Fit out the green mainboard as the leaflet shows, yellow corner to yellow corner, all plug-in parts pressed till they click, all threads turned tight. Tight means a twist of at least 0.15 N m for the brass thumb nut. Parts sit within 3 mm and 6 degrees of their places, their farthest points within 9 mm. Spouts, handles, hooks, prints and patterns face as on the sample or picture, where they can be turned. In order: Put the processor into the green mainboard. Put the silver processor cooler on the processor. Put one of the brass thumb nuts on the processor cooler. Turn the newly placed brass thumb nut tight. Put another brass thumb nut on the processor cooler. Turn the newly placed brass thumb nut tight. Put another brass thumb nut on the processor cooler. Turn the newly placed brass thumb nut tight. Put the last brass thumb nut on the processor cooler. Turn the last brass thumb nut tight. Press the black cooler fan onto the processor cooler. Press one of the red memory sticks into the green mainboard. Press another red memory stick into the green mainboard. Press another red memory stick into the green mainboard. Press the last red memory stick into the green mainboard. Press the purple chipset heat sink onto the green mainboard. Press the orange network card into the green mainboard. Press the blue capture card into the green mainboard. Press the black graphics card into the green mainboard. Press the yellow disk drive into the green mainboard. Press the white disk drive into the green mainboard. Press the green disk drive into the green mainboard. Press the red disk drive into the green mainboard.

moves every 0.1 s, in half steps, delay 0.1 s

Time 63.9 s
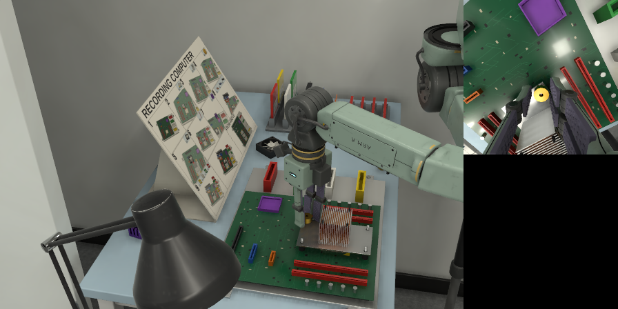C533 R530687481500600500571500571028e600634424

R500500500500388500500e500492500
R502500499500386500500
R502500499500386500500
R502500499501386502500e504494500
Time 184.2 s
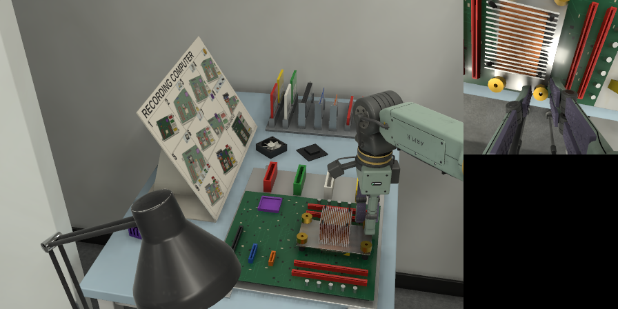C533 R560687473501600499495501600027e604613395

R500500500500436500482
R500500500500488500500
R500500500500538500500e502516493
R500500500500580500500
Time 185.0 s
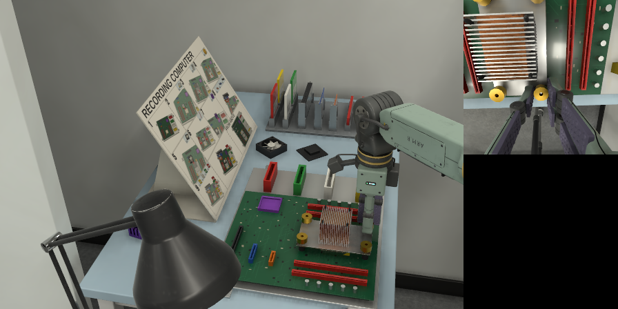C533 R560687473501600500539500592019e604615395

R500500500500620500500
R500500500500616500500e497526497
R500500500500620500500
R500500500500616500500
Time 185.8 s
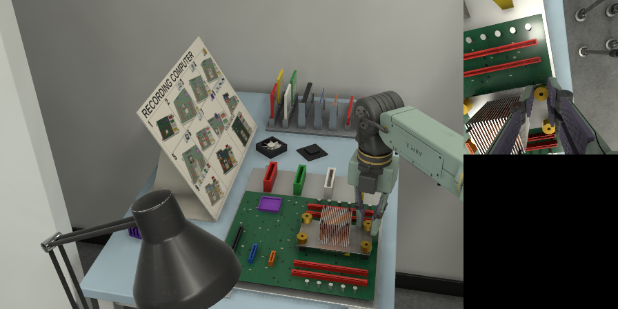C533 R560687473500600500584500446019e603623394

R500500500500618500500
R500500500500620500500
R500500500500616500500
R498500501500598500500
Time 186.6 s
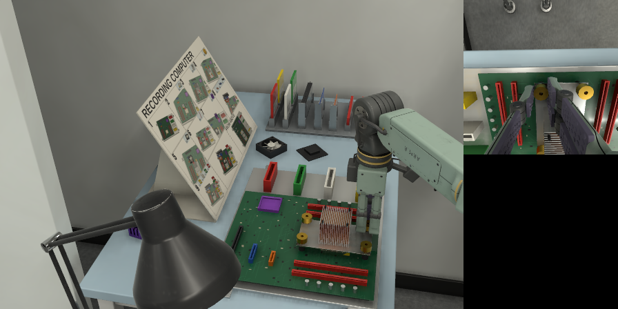C533 R560687473501600500471500404019e603629394

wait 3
R500502500
hold
hold
R500502500501516502500
R500502500500534500500
R500502500500542500500
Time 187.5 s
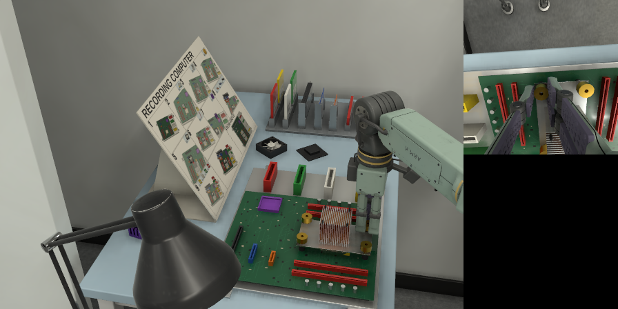C533 R560687473500600500464500407019e603629393

R499502498500540500500
R499502498500526500500
hold
hold
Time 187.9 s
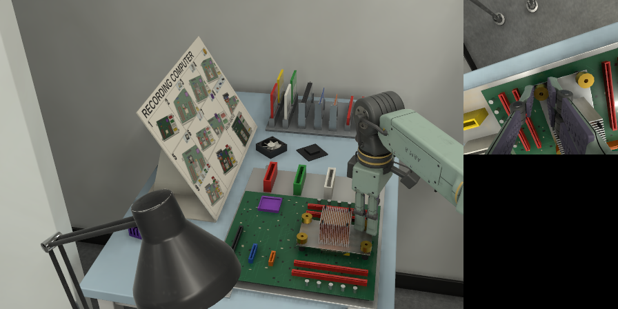C533 R560687473501600500445501416019e603630393

R500500500500502500510
R500500500500502500508
hold
hold
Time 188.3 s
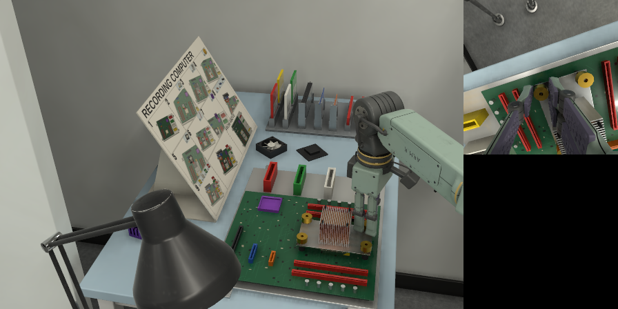C533 R560687473501600500444501417027e603630393

R500498500
R500488500
R500472500
R500448500e498480501
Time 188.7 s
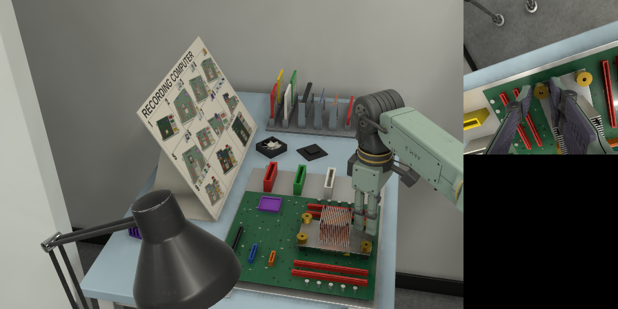C533 R560685473501600500444500417027e603629393

R499432503
R491436516500502500500
R483450534500504500540
R470468562500506500540
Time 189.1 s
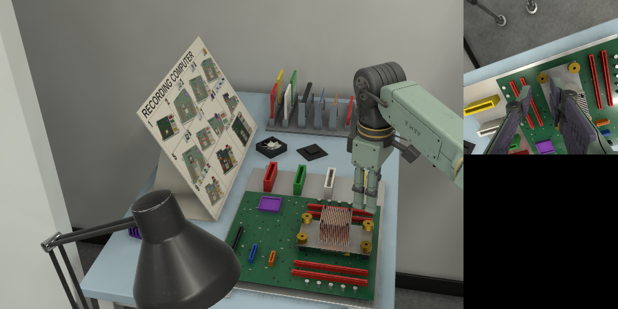C533 R559672475501600500443500418027e601623395

R460484588500508500540
R456498600500510500540
R455506602500510500537
R453512603500510500500
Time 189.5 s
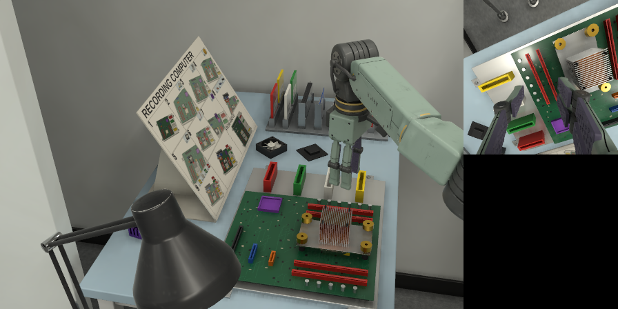C533 R550669494501600500438500421054e581618406

R454518600501510502500
R453520603503510501500
R454522600503510501500
R453524603501510502500
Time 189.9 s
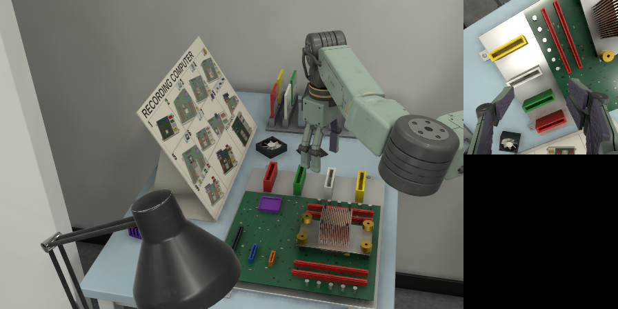C533 R540673515501600499433500426078e563617425

R454526599501510502500
R454526599503510501500
R454528599503510501500
R454530600501510502500
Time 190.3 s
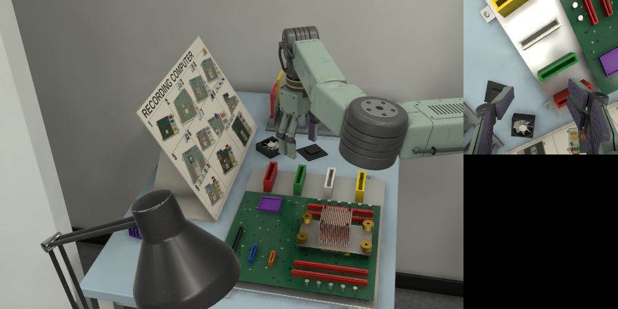C533 R531678537501600500427501431078e551619446

R454530600501510502500
R457532595501510502500
R458532588501508502500
R465528573503506501500
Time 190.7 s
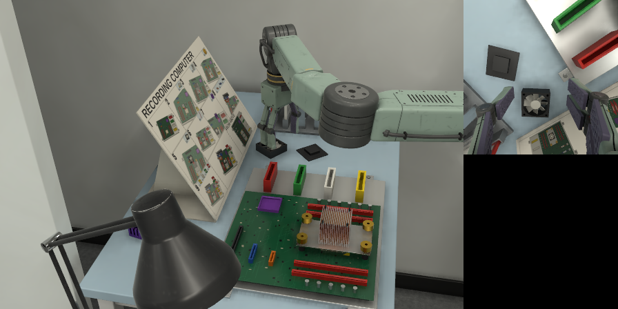C533 R521684558501600499423500437078e545623468

R474524550503506501500
R485524523
R494522507
R500514500
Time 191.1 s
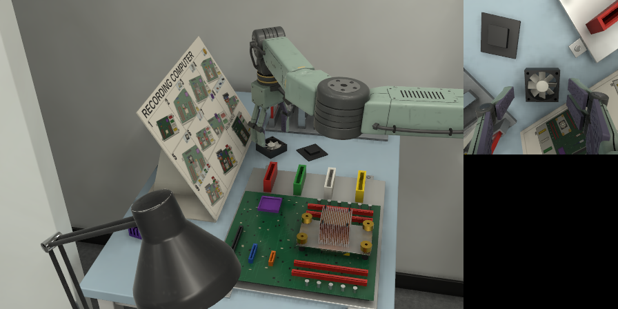C533 R517689567501600500421501439078e544626481

hold
hold
hold
R499508498
R497516499
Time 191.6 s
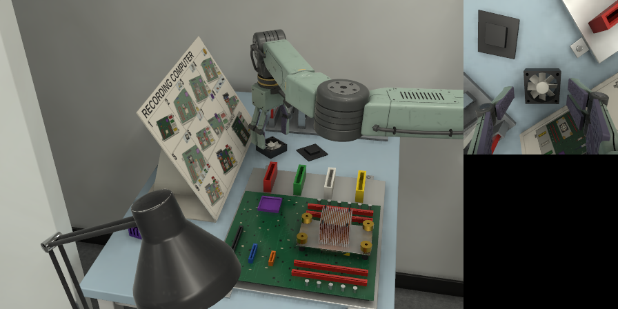C533 R517690567501600500421501439078e544627481

R497524499
R497526499
R499524498500498500500
R499518498
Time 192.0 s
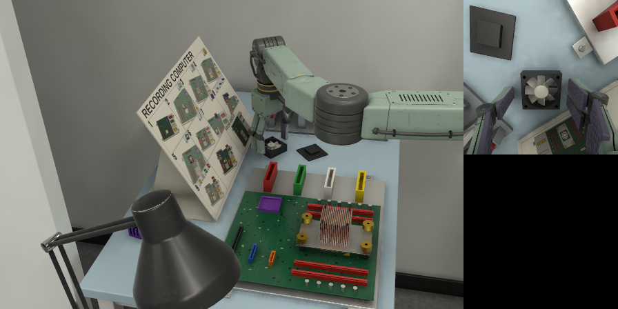C533 R517695567501600500421501439078e544629481

R500510500
hold
hold
R500500500500500500467
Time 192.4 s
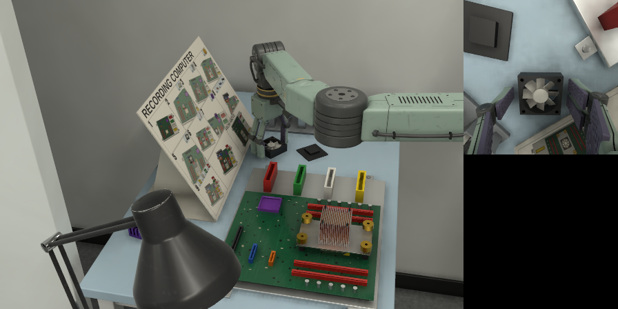C533 R516697567501600500421501438078e544631481

hold
hold
hold
hold
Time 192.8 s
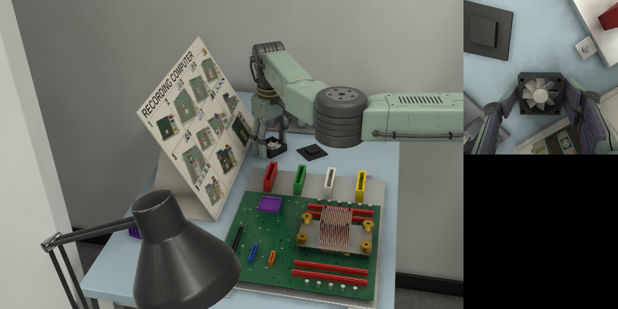C533 R516697567501600500421501438063e544631481

hold
hold
hold
hold
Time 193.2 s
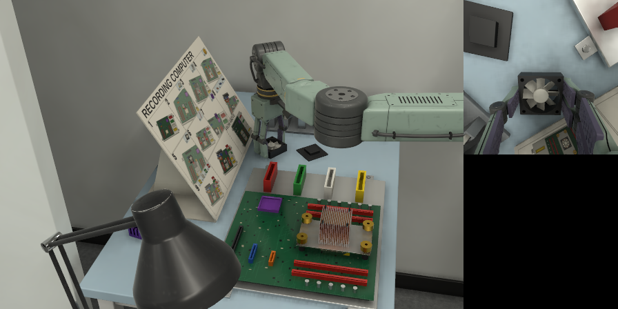C533 R516697567501600500421501438057e544631481

hold
R500488500
R500472496
R506450481500496500500
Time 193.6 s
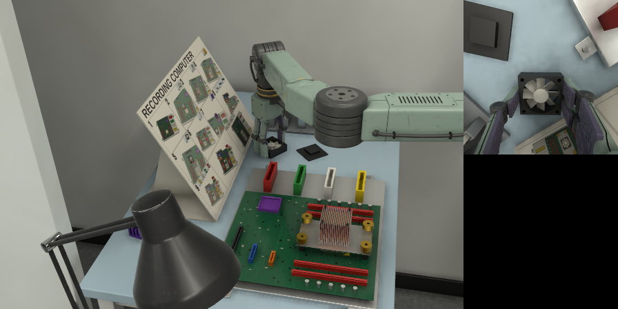C533 R516697567501600500421501439057e544630481

R511436460500492500500
R516434434500488500500
R522442415500484500500
R526454405497482499500
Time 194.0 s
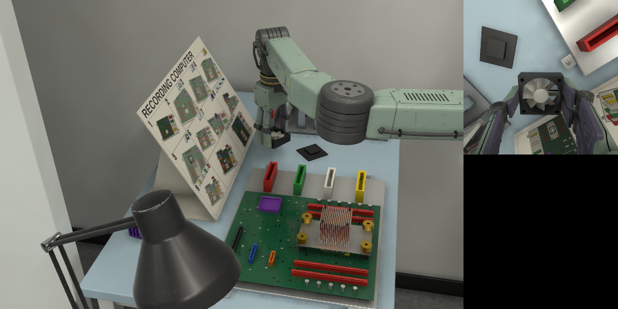C533 R519685558500600500425500434057e545624471

R527462400497482499500
R527470396499480498500
R527472396499480498500
R527478396499480498500
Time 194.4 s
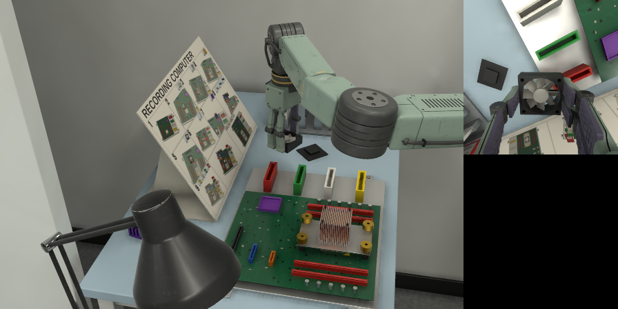C533 R524676537499600500434500425057e550618450

R528480393499480498500
R528484393499480498500
R528486393499480498500
R530488393499480498500
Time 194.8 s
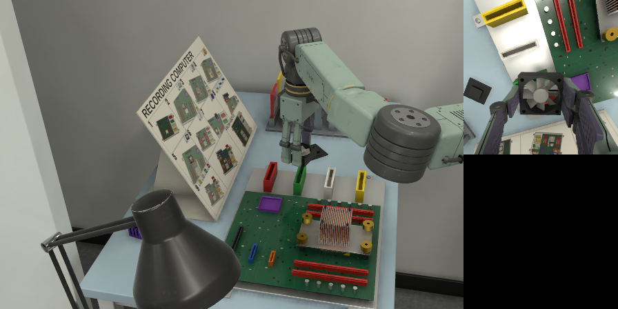C533 R530672515500600500446500416057e560616430

R528488393499480498500
R527490394497480499500
R528492393497478499500
R528496398499480498500
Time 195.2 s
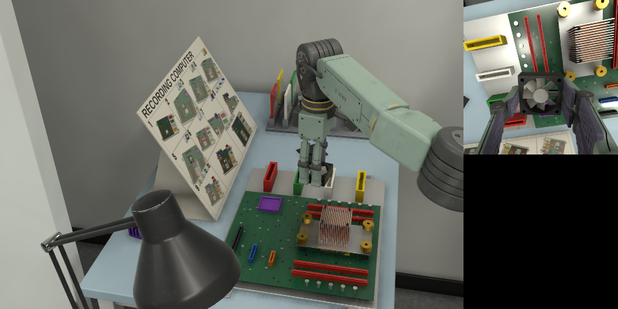C533 R536669492500600500459500409057e576615411

R526498403499482498500
R520502422499486498500
R514504446499490498500
R505512474
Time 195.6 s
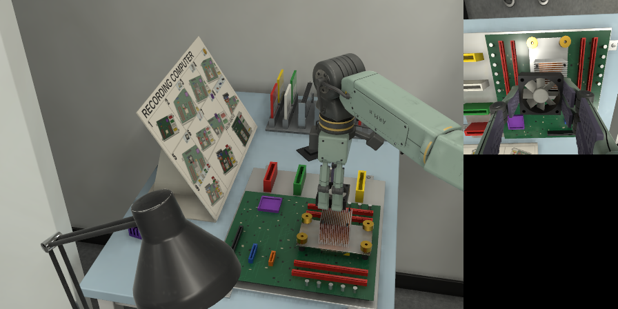C533 R542669472501600500472501404057e594617399

R502518493498498501500
R500512500
R500504500
hold
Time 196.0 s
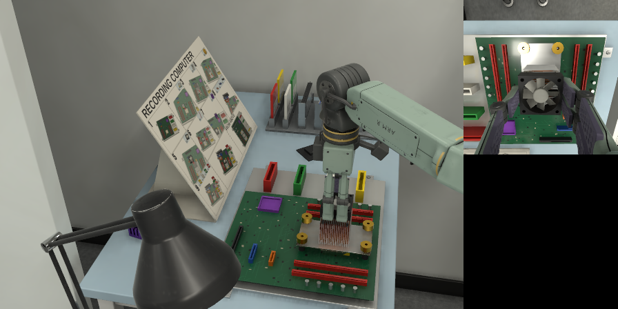C533 R543671469501600500474500403057e597619397

hold
R500506500
R500512500500498500500
R500518500
R500518500
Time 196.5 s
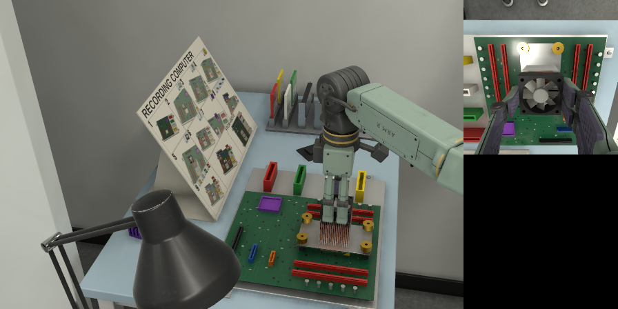C533 R543673469501600500474500403057e597619397

R501520502
R500522500
R500528500
R500536500
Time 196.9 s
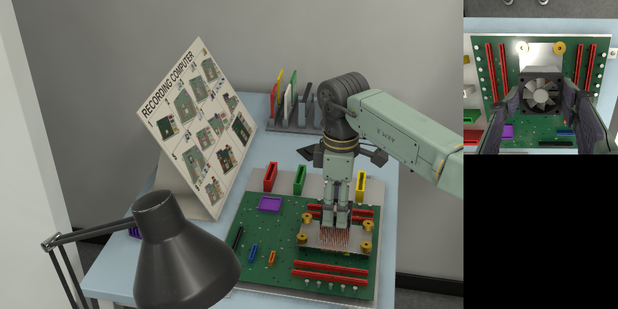C533 R543675469500600500475500403057e597621397

hold
hold
R500526500
R500514500
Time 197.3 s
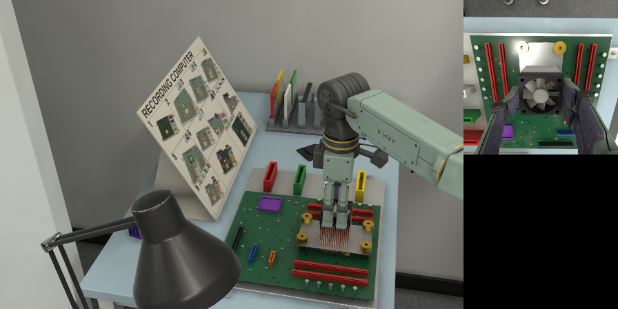C533 R543675469500600500475500403057e596621397

R500504500
R500496500
R500494500
hold
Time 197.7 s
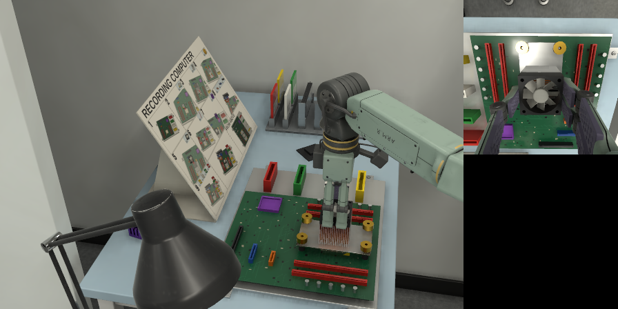C533 R543675469500600500475500403057e597621397

hold
R500494500499500498511
hold
hold
hold
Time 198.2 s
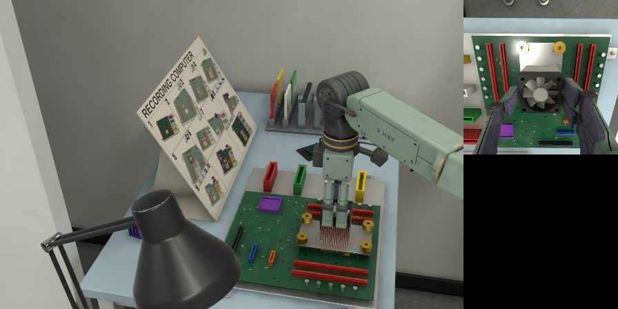C533 R543674469501600500475500403066e597621397

hold
hold
R501494502
R501482502
R505470513500496500500
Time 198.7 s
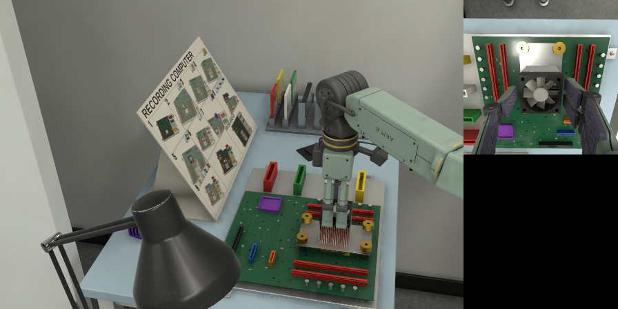C533 R543674469501600500475500403068e596620397

R514458533500488500500
R524458559500478500460
R535468581500472500460
R538484590500468500460
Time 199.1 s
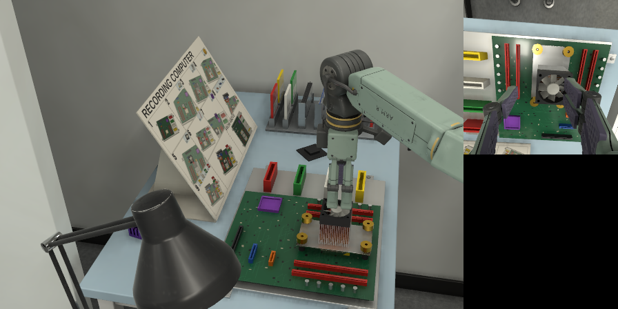C533 R546666476501600500483500401068e593614400

R539494594500466500460
R540500596500466500465
R541504598502466499500
R541506598502464499500e435480567
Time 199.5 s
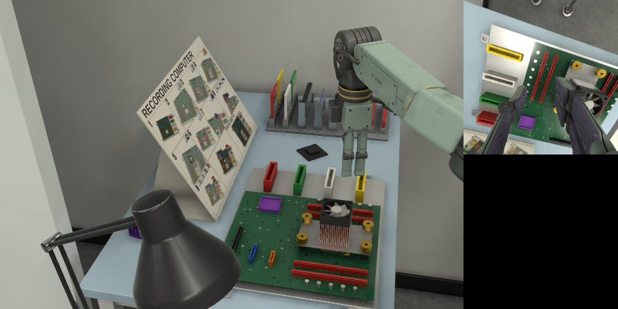C533 R554664496501600499507499400038e581605410

R541508598502464499500e429496573
R540510596502466499500e432498581
R540512596502466499500e430510588
R539514594502466499500e438506591
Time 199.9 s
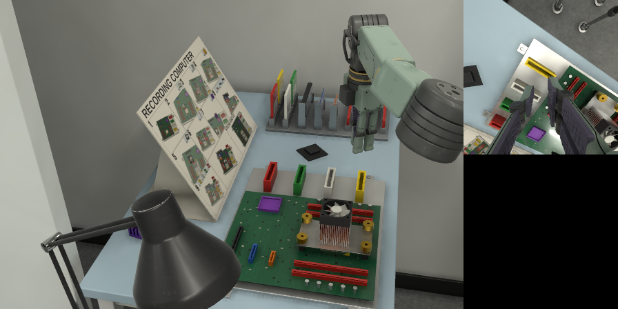C533 R563665517501600499533499406020e567602427

R540516596502464499500e448496601
R537516593503466501500e451512602
R538516595503466501500e457514608
R539518594502466499500e470500609
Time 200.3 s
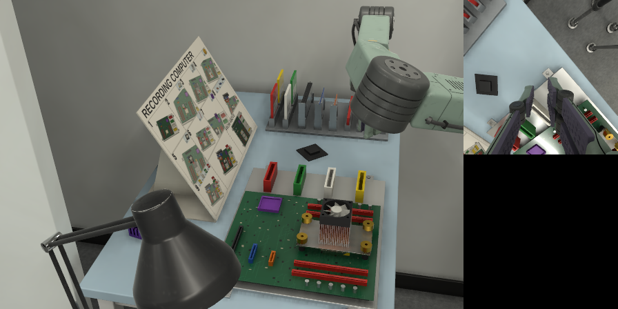C533 R571669537500600499556499417020e554603449

R539518594500466500500
R540520596500466500500
R540522596502464499500e490514610
R539522594502464499500e491534606
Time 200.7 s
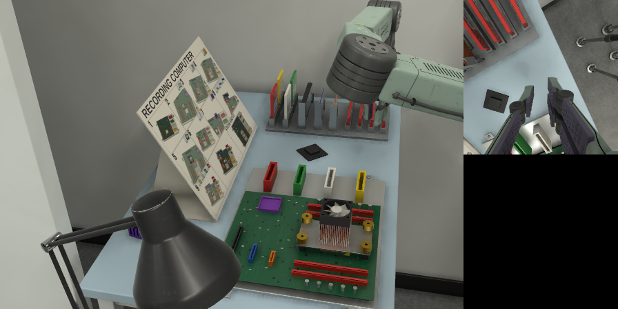C533 R580673558501600499575499433020e550602474

R538522595503466501500e501528606
R539522594503466501500
R539524592502466499500
R537524587502468499500
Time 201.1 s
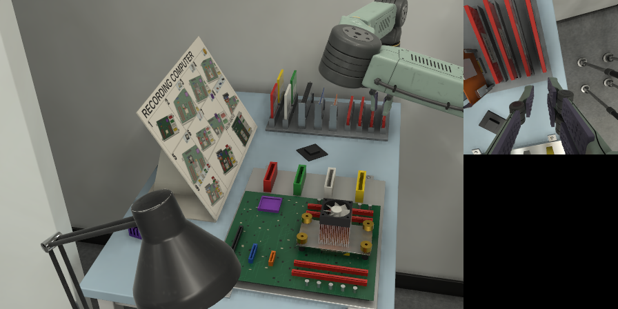C533 R589678578500600499589499455020e550607497

R529522572500474500500
R520518552502482499500
R509516529503490501500
R502510510
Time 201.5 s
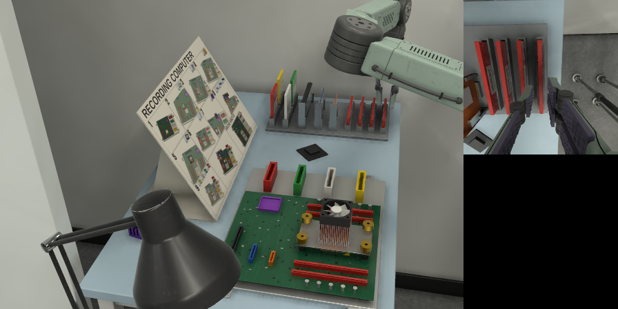C533 R595682594501600499596499473020e555609514

R501504502
hold
hold
R499508498
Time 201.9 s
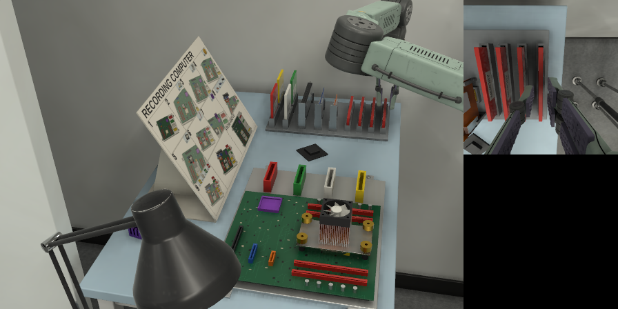C533 R596684595500600500597500474020e555610515

R499516498
R499524498500498500500
R497528499
R500526500
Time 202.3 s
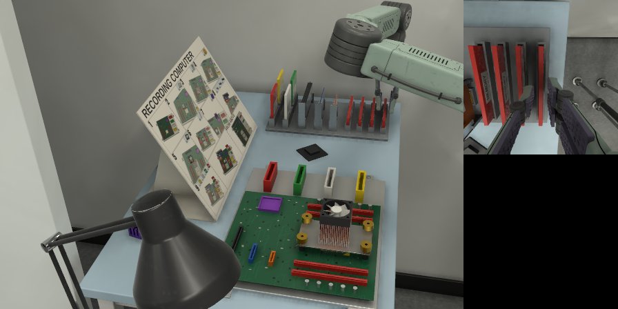C533 R596687595500600500597500475020e555611515

R500518500
R500510500
hold
hold
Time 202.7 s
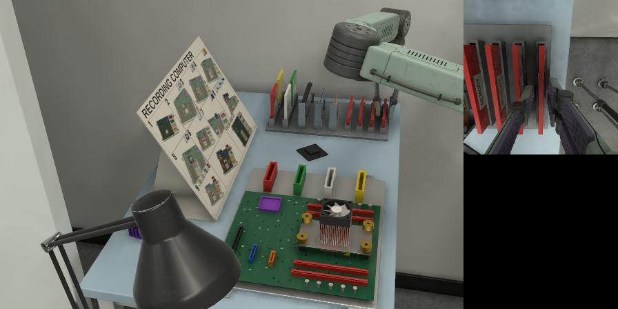C533 R596691595500600500597500475020e555613516

R500500500500500500480
hold
hold
hold
hold
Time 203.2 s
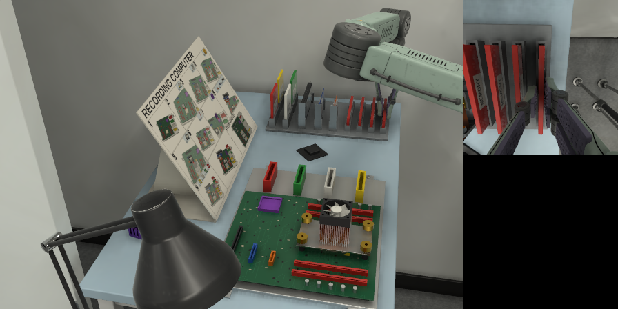C533 R596691595500600500597500475007e555613516

hold
hold
hold
hold
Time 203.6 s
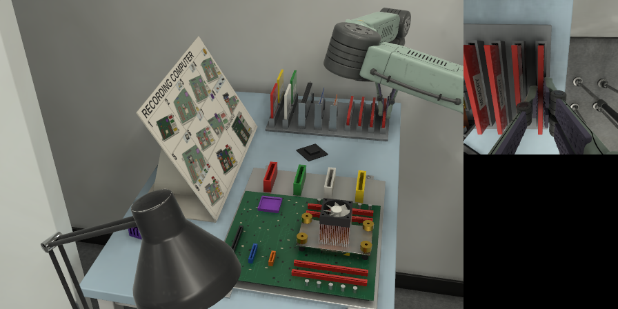C533 R596691595500600500597500475006e555613516

hold
R500488500
R500474500
R500460500
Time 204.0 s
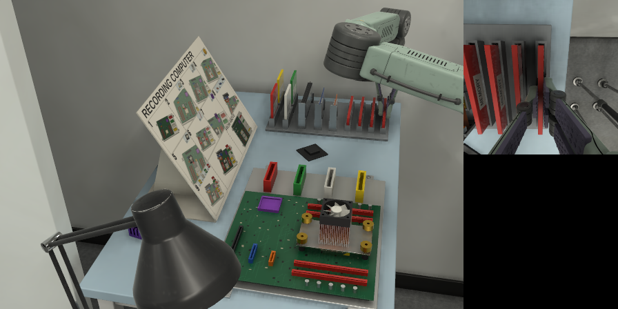C533 R596690595500600500597500475006e555613516

R499456496
R493462481500494500500
R484472463500488500500
R475472439499482498500
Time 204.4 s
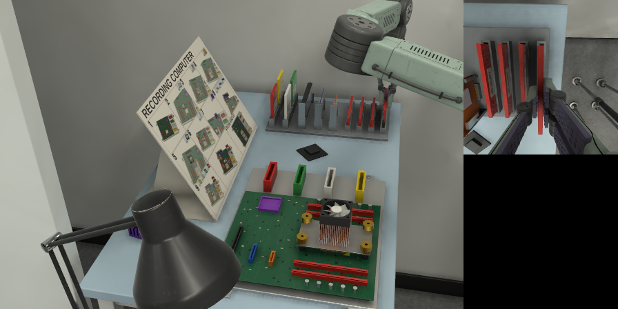C533 R595682593500600500597500477006e555608513

R468470420499478498500
R463466407498472501500e480476401
R461466401498470501500e478502395
R461466401497470499500e483508391
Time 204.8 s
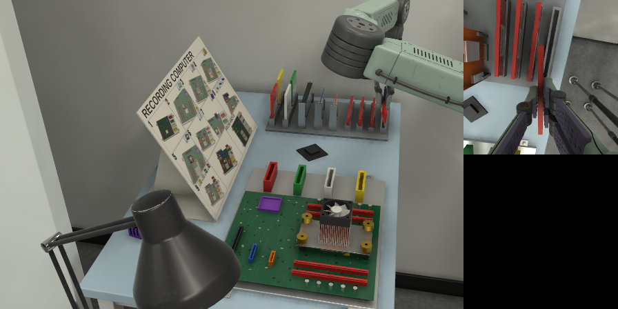C533 R590676580501600501599500490006e551603495

R460468400497470499500e496494386
R460470400497470499500e506486385
R461472401498472501500
R460472400498470501500
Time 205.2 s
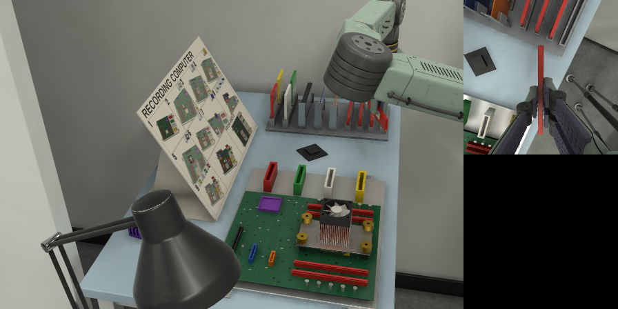C533 R582669559500600501599500512006e549603471

R462474403497470499500
R461474401497470499500
R460476400500470500500
R460478398500470500500
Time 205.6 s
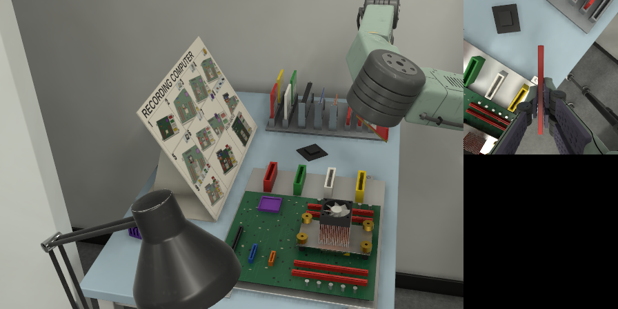C533 R572663535501600500593499536006e556601446

R460480398497470499500
R460482400497470499500
R460484400498470501500
R460486400498470501500
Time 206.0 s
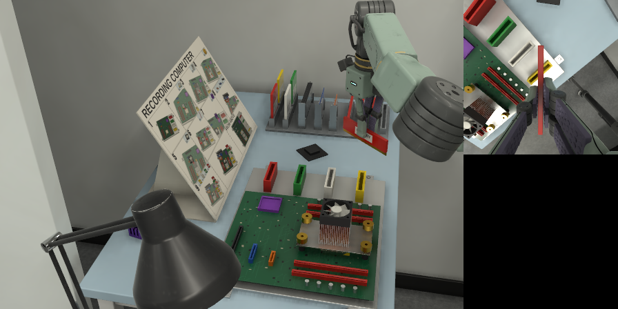C533 R564658513501600500583499556006e570602423

R458488400498470501500
R458492400498470501500e578504439
R459496396498470501500e578504445
R459500396498470501500
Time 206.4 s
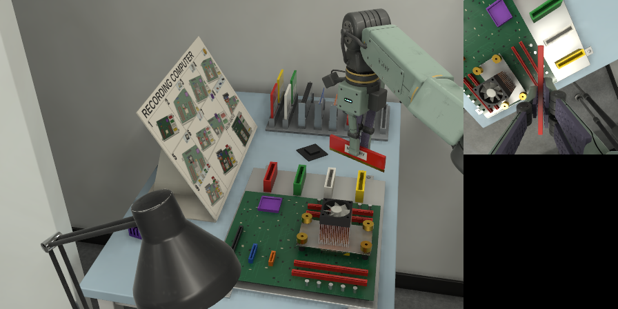C533 R556656495500600500571499571006e586605407

R460504398500470500500
R460512400500470500500
R461520401498470501500
R460532404498470501500
